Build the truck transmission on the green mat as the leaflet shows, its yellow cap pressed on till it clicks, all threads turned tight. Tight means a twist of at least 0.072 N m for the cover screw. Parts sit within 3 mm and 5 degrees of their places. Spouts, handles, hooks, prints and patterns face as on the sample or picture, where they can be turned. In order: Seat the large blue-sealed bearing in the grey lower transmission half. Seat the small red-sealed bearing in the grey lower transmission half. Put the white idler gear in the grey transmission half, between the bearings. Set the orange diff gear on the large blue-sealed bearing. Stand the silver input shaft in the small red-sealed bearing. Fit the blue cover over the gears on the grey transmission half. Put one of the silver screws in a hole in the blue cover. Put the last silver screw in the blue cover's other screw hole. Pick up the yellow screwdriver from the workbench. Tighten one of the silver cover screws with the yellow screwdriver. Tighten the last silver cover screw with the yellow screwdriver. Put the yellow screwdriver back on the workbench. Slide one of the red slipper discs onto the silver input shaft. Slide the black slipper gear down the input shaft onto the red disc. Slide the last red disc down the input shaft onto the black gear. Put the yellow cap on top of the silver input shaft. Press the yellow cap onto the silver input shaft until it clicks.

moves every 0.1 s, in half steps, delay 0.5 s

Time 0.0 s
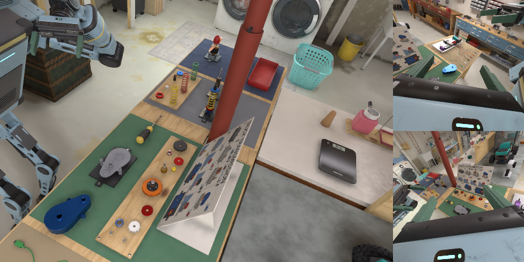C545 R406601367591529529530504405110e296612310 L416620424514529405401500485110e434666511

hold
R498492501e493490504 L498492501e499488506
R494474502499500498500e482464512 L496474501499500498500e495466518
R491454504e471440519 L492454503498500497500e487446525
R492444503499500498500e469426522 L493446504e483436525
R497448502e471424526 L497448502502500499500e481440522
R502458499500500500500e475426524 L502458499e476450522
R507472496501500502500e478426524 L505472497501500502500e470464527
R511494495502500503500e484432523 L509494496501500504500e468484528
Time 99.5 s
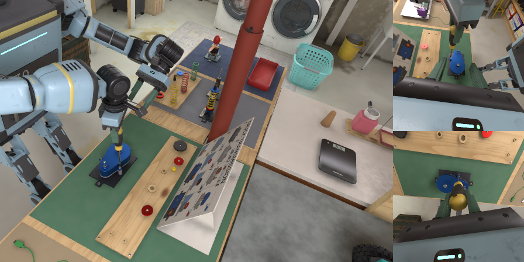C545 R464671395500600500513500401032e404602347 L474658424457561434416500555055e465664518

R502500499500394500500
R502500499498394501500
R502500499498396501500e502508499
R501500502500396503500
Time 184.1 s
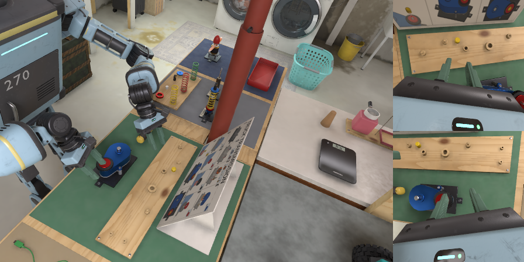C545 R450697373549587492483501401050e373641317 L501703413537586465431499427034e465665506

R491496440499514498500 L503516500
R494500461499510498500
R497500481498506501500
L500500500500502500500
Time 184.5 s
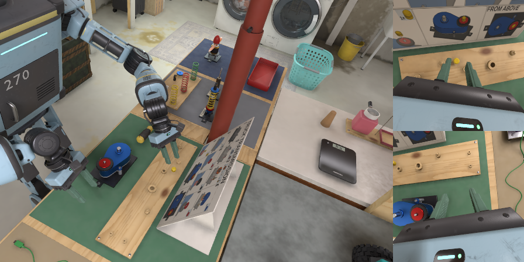C545 R447697351547587483465500406050e361639313 L514710404537585463430499428034e464665496

hold
hold
L500512500
L502524499
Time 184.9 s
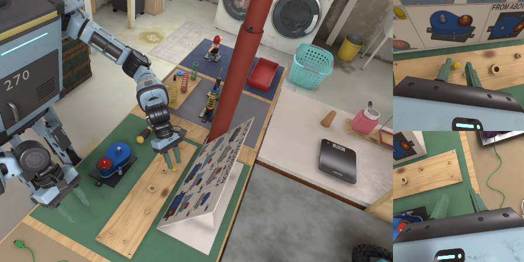C545 R445697340545586478456500410050e356638311 L514713404538585463430500428034e464665495

L502532499500498500500
L500528500502498499474
L499518498
L500506500
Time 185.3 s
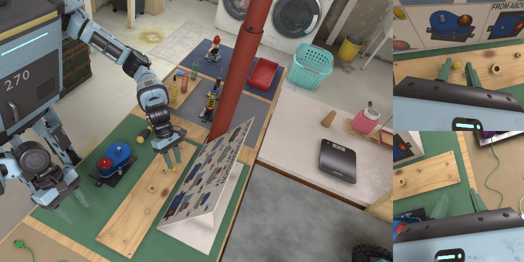C545 R446697339544587477455499411050e356638311 L514713404537585463430500429034e464665495

L500502500
hold
hold
hold
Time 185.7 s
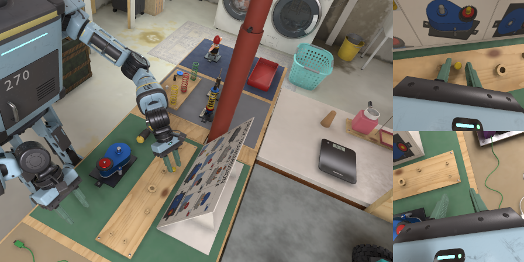C545 R446697339544587477455499411050e357638311 L514719404538585464430500428022e463668494

hold
L500494500
L494484499
L475464495500502500500
L447450489
L422452484500504500500
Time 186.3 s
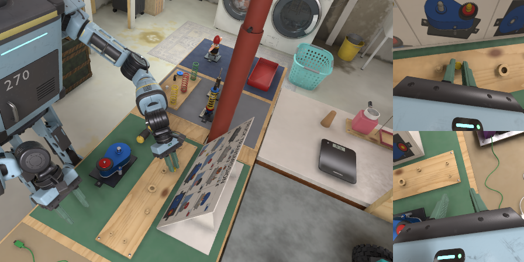C545 R445697340544587477455499411050e357638312 L514720404538585463430500428017e463668494

L407462481500504500500
L401466481500504500500
L398464481501506502500
L400464479500506503500e499496483
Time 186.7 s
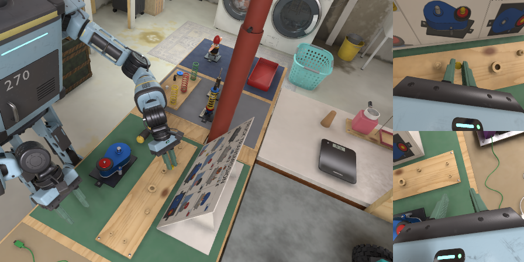C545 R446697340544587477455499410050e357638311 L508712403538585463430501429017e464666496

L400464479500504500500
L400464479500504500500
L400466479501506502500
L404472481
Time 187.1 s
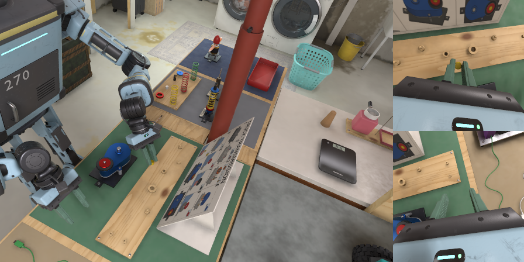C545 R446697340544587477455499411050e356638311 L490705399537585462428501431017e463667496

L413482483500504500500
L446504488
L478522495
L494520499
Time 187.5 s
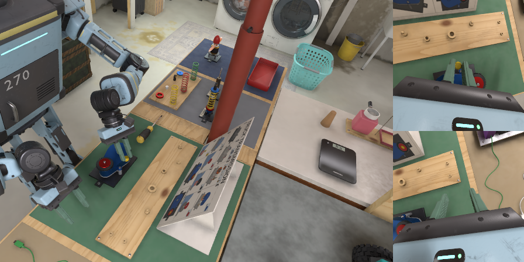C545 R446697340544587477455499411050e356638311 L468697395536585460425500434017e462667491

hold
hold
hold
L503506500
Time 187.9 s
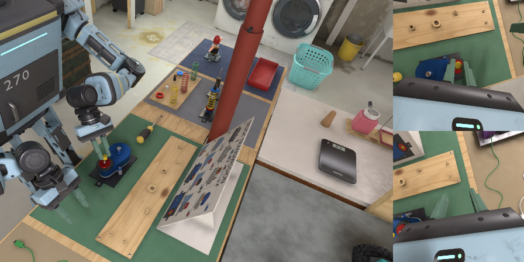C545 R445697339544587477455499411050e356638312 L452695392535585460424500435017e459668483

L503514500
L501514502
L501510502
L500510500
L500514500
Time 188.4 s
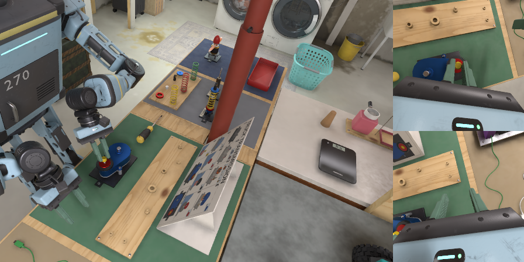C545 R445697340544587477455499411050e356638311 L452697392534585460424500436017e459670484

hold
hold
hold
hold
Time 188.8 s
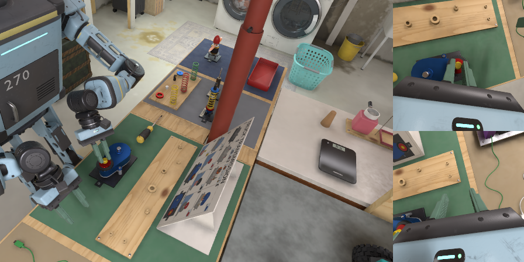C545 R445697340544587477455499411050e356638311 L452699392534585459423500436017e458670484

L500504500500500500510
L500504500500500500508
hold
hold
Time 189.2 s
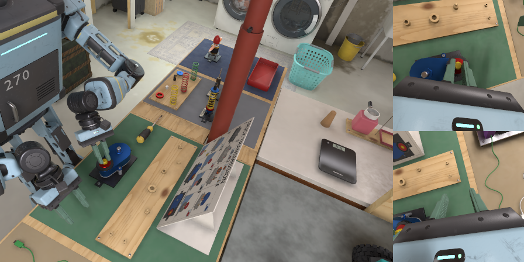C545 R445697340544587477455499411050e356638312 L452700392534585459423500436017e458671485

L502496499
L503486497
L503478495
L502484496
L502494499
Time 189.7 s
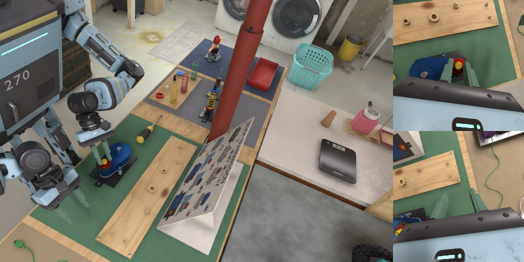C545 R446697340544587477455499411050e357638312 L452701392534585459423500436025e458671485

hold
L500500500500500500482
L500500500
hold
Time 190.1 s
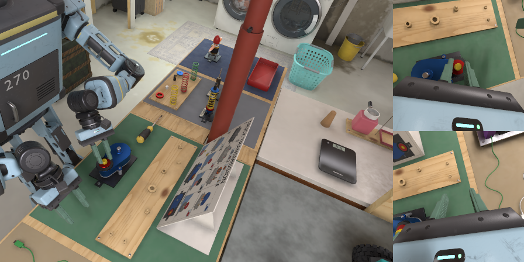C545 R446697340544587477455499411050e356638311 L453698391534585459423500436025e458670484

hold
hold
hold
L500506500
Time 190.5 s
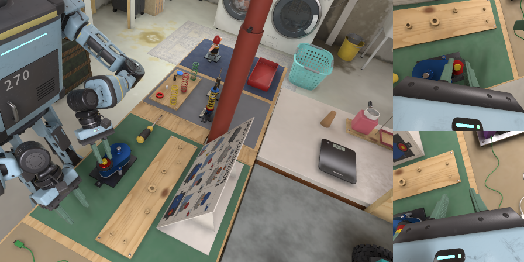C545 R446697340544587477455499411050e356638311 L453697391534585459423500436015e459670484

L502514499
L502518499
L502520499
L502526499
L503532497
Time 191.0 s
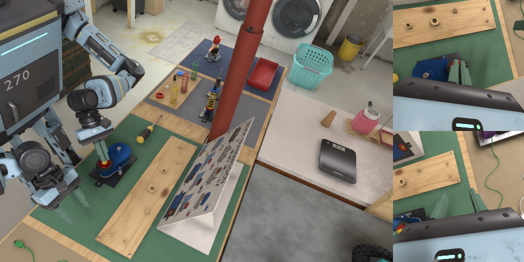C545 R446697340544587477455499411050e356638311 L453698391534585459423500436003e459670484

L502532499504500502500
hold
hold
hold
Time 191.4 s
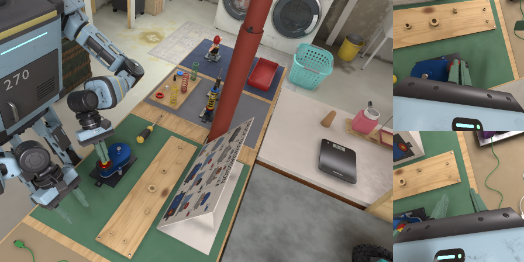C545 R445697340544587477455499411050e356638312 L453699391535584458423500436003e458670484

L503508500
L503484503505500503540
L509458514501500502540
L514438533500500500540
L519440554500500500534
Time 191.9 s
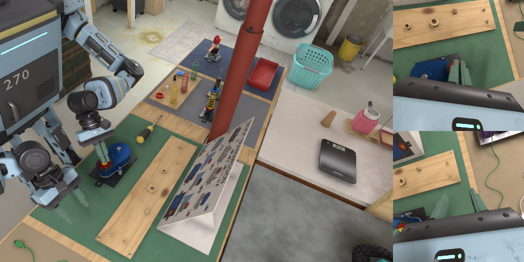C545 R445697340544587477455499410050e357638312 L453699390535583458423500436003e458670484

L525446568
L527452566
R500502500 L523458559
L517468543
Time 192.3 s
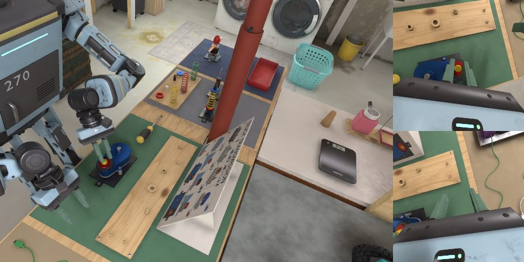C545 R446697339544587477455499411050e356638311 L455693393534585459423500436033e461667485

L510480528
L506492513
hold
hold
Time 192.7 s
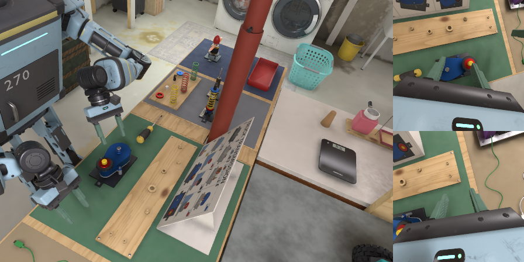C545 R446697340544587477455499410050e356638311 L460681406534584459423500436060e466662497

hold
hold
hold
hold
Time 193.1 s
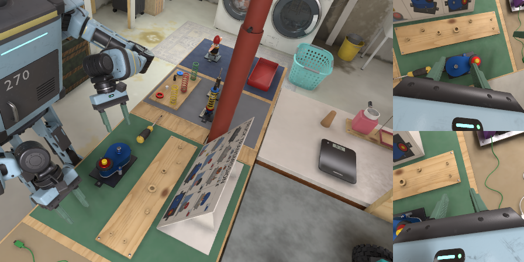C545 R445697340544587477455499411050e356638311 L462677412534585459423500436060e467661501

hold
hold
hold
hold
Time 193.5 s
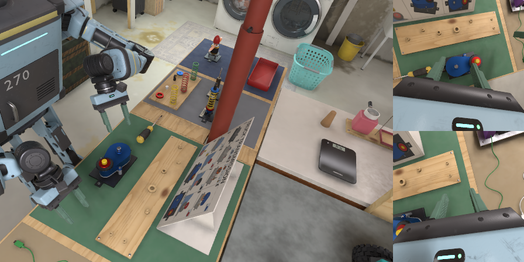C545 R445697340544587477455499411050e356638311 L462677412534585459423500436060e467661501

hold
hold
hold
hold
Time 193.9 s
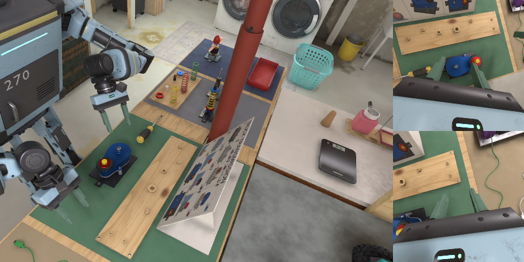C545 R445697340544587477455499411050e356638311 L462677412534585459423500436060e467661501

done
